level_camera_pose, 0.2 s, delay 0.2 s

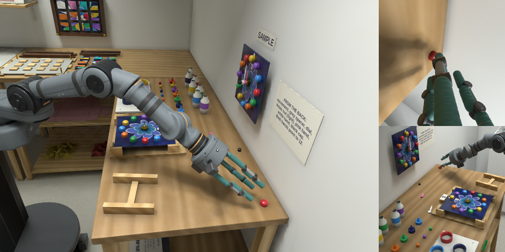R 222 547 556, 81 55 -23, 50 -43 75, 42. Camera 591, 3 52 85, 100 -6 0
R555637389581555477550457575042

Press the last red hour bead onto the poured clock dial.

R557638388582553477549457576042
